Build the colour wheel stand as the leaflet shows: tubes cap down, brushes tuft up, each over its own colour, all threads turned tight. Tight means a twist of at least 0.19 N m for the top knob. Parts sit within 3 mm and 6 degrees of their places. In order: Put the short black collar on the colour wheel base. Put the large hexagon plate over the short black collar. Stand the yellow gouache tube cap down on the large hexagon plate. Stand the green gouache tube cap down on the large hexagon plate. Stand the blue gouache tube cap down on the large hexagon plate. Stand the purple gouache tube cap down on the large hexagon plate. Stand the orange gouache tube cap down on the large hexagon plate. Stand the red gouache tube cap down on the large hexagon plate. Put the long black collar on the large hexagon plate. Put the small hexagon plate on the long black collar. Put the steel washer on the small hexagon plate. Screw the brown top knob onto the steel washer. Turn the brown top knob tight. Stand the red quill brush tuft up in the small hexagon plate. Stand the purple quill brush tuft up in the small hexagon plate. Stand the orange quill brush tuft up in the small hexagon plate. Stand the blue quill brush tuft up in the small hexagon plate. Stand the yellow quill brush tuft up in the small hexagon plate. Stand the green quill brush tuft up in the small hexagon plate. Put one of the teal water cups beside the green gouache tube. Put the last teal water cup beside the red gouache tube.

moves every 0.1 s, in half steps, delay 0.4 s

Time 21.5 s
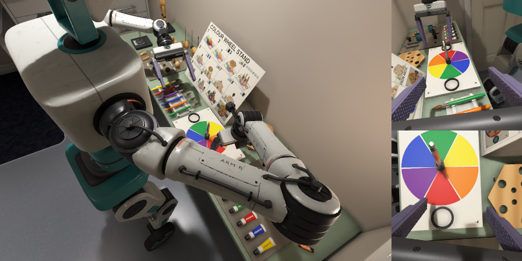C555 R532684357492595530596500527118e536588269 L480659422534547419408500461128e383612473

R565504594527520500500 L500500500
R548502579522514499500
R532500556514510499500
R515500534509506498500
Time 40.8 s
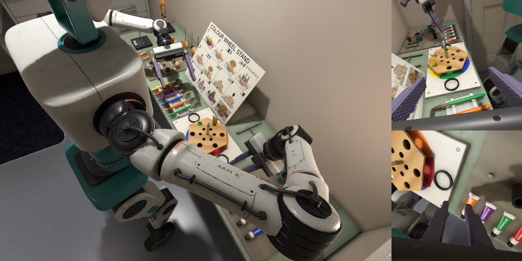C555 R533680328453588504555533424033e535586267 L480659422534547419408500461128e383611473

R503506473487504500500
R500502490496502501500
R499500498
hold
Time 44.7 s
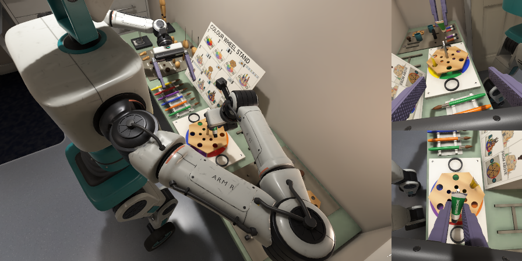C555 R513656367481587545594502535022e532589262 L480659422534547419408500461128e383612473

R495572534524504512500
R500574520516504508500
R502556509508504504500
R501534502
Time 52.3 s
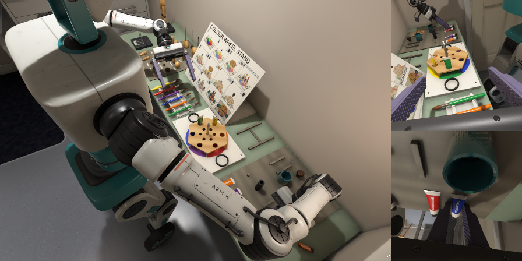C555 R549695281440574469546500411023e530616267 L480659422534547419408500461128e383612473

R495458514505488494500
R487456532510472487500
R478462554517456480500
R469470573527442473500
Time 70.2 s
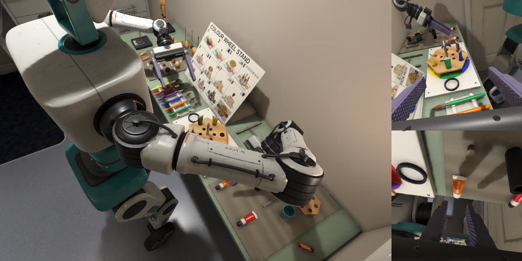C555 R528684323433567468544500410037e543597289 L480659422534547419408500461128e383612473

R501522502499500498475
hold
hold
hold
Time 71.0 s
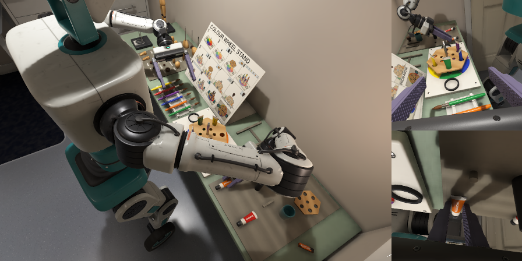C555 R527695324434567466546500411023e544603295 L480659422534547419408500461128e383612473

R498478501502500499500
R498464511504502492500
R498454524509506481500
R496450545515512464500
R494452566522518446500
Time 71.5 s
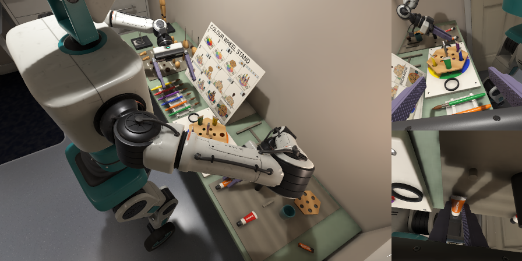C555 R527693324434567466546500411022e544603295 L480659422534547419408500461128e383612473

R493456585526522431500
R495458594526524421500e492458479
R496462592523524421500e507464527
R496466585519524424500e522482573
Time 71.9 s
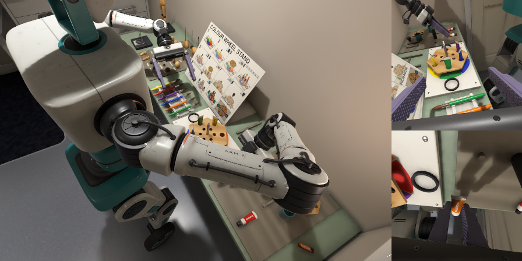C555 R527684331449583477540498408022e543595285 L480659422534547419408500461128e383612473

R498474578516522428500
R501484572512520432500
R501488569508520434500
R499496563507520435500
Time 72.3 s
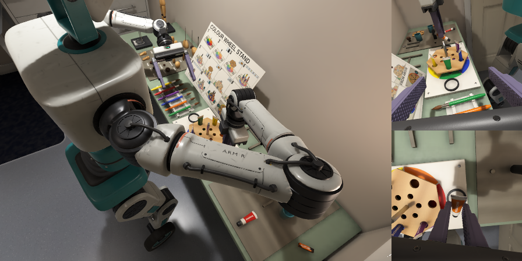C555 R526675351503600498522497402022e541585281 L480659422534547419408500461128e383612473

R497502560505520439500
R495506544504514455500
R496510525503506473500
R499508508500502487500
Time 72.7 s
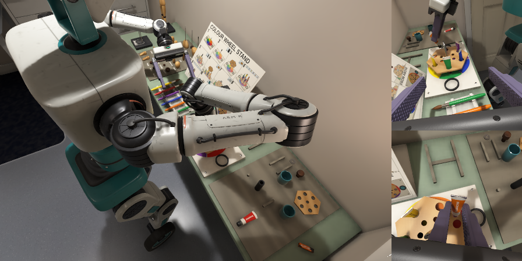C555 R526671367553585501506498400022e545586315 L480659422534547419408500461128e383612473

R500504503
hold
hold
R500504500501500502500
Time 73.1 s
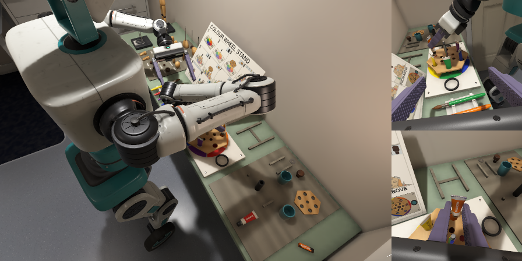C555 R525673375575566497496500400022e535597344 L480659422534547419408500461128e383612473

R500508500
R500516500501500502500
R500524503
R501528502503500500500e493508508
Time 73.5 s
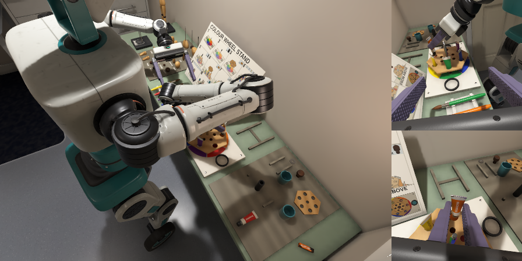C555 R525673375576565497496500400022e534598345 L480659422534547419408500461128e383612473

R500528500e493508508
R499524498e495512504
R500520500e497516500
R500514500
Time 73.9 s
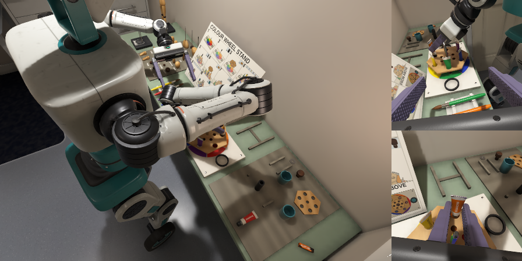C555 R525677376575566498496501400022e534599345 L480659422534547419408500461128e383612473

R499510498
hold
hold
R500500500498500501515
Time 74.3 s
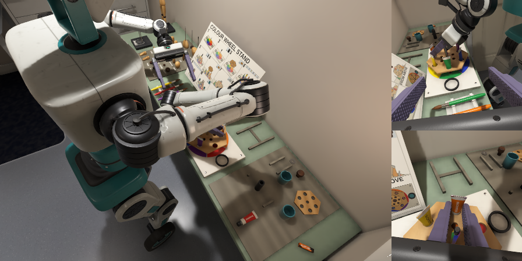C555 R525682375575566498496502400022e533602346 L480659422534547419408500461128e383612473

hold
R500502500500500500500
hold
R498498501
R496490501
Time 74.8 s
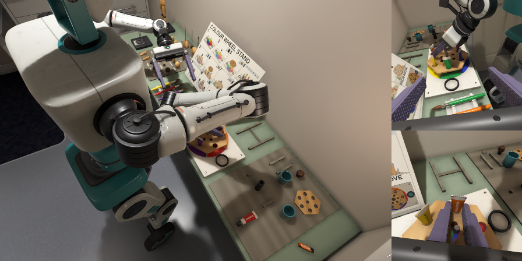C555 R525683375575566498496501400022e533603346 L480659422534547419408500461128e383612473

R490482500
R486468495500498503500
R489454488500496507500
R507450475500494517500
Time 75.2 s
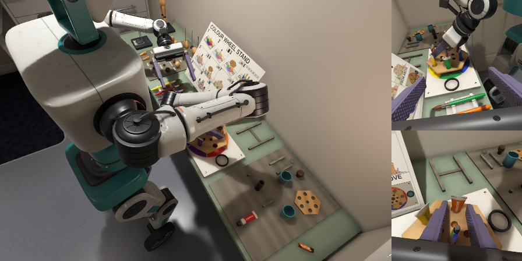C555 R525683375575566498496501400037e533603346 L480659422534547419408500461128e383612473

R526454458499492526500e552426402
R543472443498488534500e552414355
R551490435497486540500
R551506428495486544500
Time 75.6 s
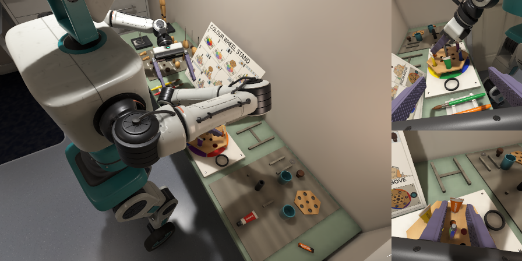C555 R523678375574567499497501400037e535599345 L480659422534547419408500461128e383612473

R549518422493484545500
R547526416492482546500
R543528403490482550500
R536530391489480553500
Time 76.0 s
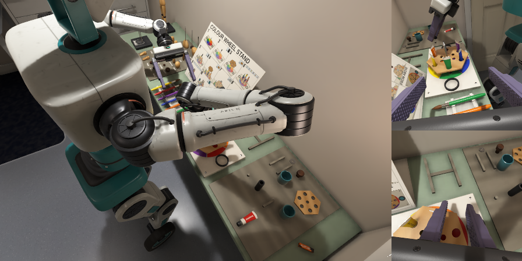C555 R531670363555584504506501400037e545583313 L480659422534547419408500461128e383612473

R526528384488478554500
R514526378485478554500
R506524374482478553500
R499522374480478550500
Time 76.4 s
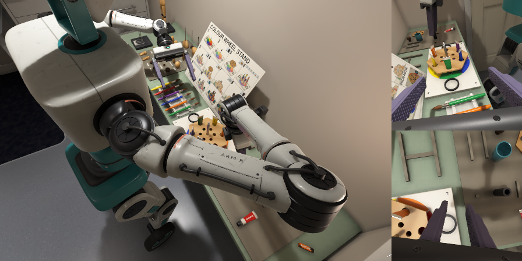C555 R541675344520598503519499402037e538583272 L480659422534547419408500461128e383612473

R493518383479480543500e505516506 Le500498500
R492514399482484536500
R492510426485488526500
R497506455489490516500
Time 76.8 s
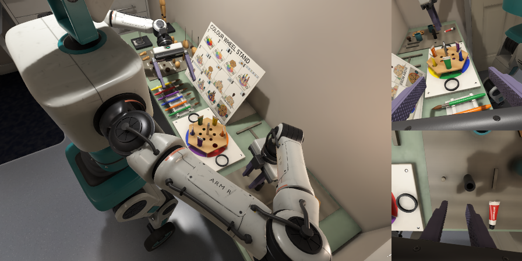C555 R545681317480598493534501406037e529588258 L480659422534547419408500461128e383612473

R497502480
hold
R500500500
R501500502500500500500
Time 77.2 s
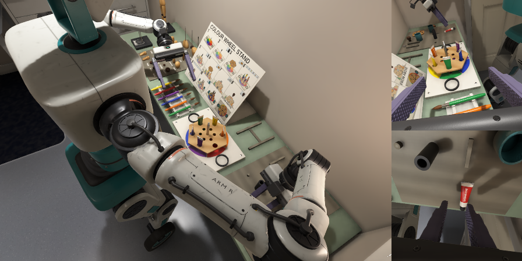C555 R544684295455587479544501410037e530591260 L480659422534547419408500461128e383612473

hold
hold
R500514497
R502530496
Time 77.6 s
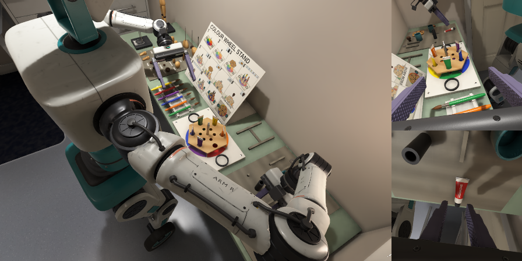C555 R543684293453585475547500412037e531591260 L480659422534547419408500461128e383612473

R502542496
R500548497
R500538497
R500522497500502500475
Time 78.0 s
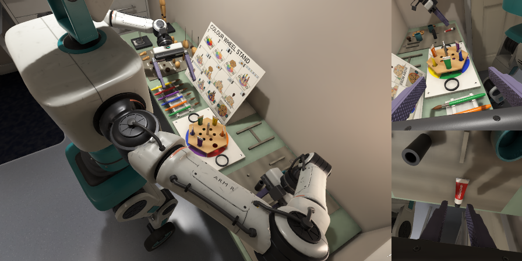C555 R543685293453585476547500412037e531591261 L480659422534547419408500461128e383612473

R500508500
hold
hold
hold
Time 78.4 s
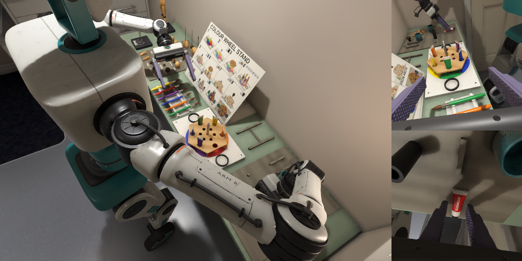C555 R544694292453585475547500412037e534593264 L480659422534547419408500461128e383612473

hold
R500498500
R500490500
R501478502500498497500
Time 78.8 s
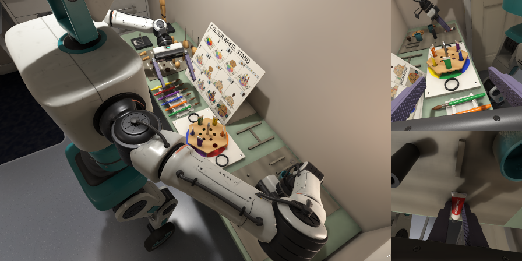C555 R544696292453585476546500411022e534594265 L480659422534547419408500461128e383612473

R507462510504494495500
R517448523506488491500
R531442549513478480500
R545442574521466472500
R553442595531456465500
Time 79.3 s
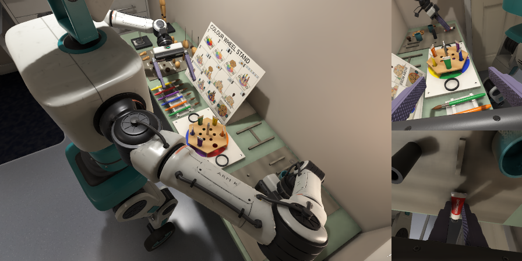C555 R544693292454585476546500411022e533593263 L480659422534547419408500461128e383612473

R556446613542448459500
R545458621550442460500
R526470620558440464500
R500484617566438471500
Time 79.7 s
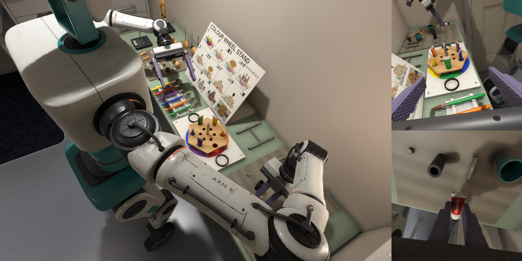C555 R550681302471593479561501421022e530590260 L480659422534547419408500461128e383612473

R472496610568436477500
R448502591565442487500
R432502570558450494500
R427502556554456500500
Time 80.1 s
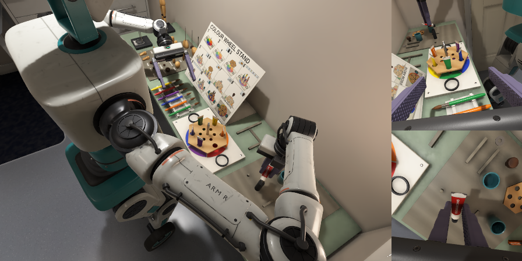C555 R560672328503600509589502454022e527589255 L480659422534547419408500461128e383612473

R423502544548460504500
R422502535542464506500
R419502532540464507500
R416506527540464510500
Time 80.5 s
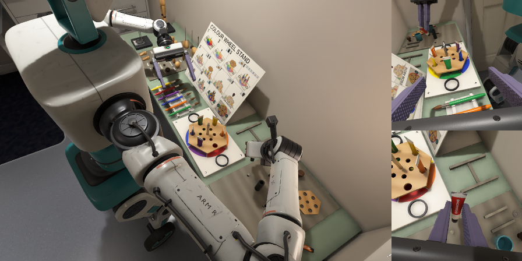C555 R550671348499584555600502498022e519591247 L480659422534547419408500461128e383612473

R416510525537464513500
R439510518527474510500
R464510509515486504500
R485506504
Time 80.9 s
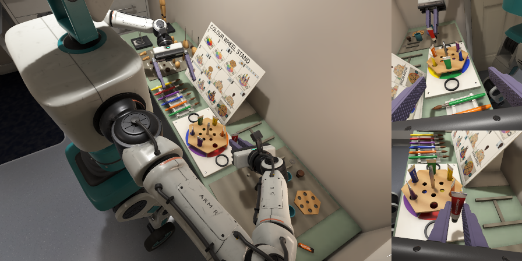C555 R532671357477561576596502528022e520592248 L480659422534547419408500461128e383612473

R496502501
hold
R500500500501500502500
hold
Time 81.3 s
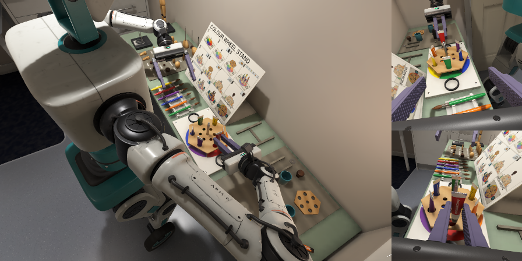C555 R519673361458542580589500546022e526595255 L480659422534547419408500461128e383612473

hold
R500502500
R499508498
R499518498
